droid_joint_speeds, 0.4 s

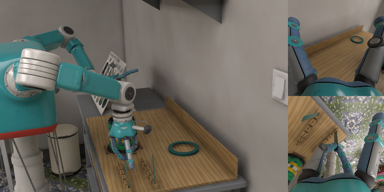R joints 90 111 -109 129 -88 65 37, 294 -465 961, 1 0 -100, -100 9 -1, 0, tips 0 -5 123, 93 0 111, 0 6 123, -95 0 110. L joints 83 65 -113 118 -58 -40 -80, 511 141 1012, 70 -70 -14, -43 -57 70, 126, tips 0 94 109, 92 0 111, 0 -94 110, -95 0 109. Torso joints 474. Base. Camera -1 -1533 1492, 31 91 -29, 94 -34 -4

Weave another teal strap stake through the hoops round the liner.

[0.22, -0.19, 0.33, 0.22, 0.23, 0.34, -0.25, 1.00, 0.000, 0.000, 0.000, -0.017, 0.000, 0.013, 0.000, 0.000, 0.000, 0.011, 0.000, 0.009, 0.00, 0.00, 0.00, 0.00, 0.00, 0.00, 0.00, 0.00, 0.000, 0.000, 0.000, 0.000, 0.000, 0.000, 0.000, 0.000, 0.000, 0.000, 0.000, 0.000, 0.000, 0.000, 0.000, 0.000]
